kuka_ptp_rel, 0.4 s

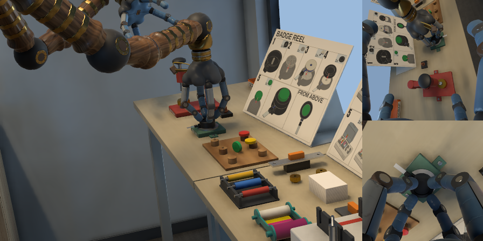R joints -20 41 -25 56 16 -93 46, 702 145 54, 0 0 -100, 100 -10 0, 30, tips 0 -25 177, 26 0 177, 0 25 176, -27 -1 177. L joints 60 27 -29 97 76 -111 24, 634 401 297, 30 -78 -56, -93 -38 3, 195, tips 0 110 179, 110 0 179, 0 -110 179, -110 0 179. Torso joints 473. Camera 138 -1574 621, 26 92 -30, 95 -30 -11

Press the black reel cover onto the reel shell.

R: PTP_REL {A1 -0.06, A2 0.03, A3 0.01, A4 -0.28, A5 0.00, A6 0.22, A7 -0.03}
R: GRIP(44.6)
R: SET_thumb({thumb_x 0.0, thumb_y -8.1, thumb_z 2.5})
R: SET_index({index_x 10.0, index_y -0.8, index_z 2.7})
R: SET_middle({middle_x 0.0, middle_y 9.8, middle_z 3.4})
R: SET_ring({ring_x -10.1, ring_y 0.2, ring_z 3.2})
L: PTP_REL {A1 -0.01, A2 0.03, A3 0.00, A4 -0.05, A5 0.00, A6 0.01, A7 -0.01}
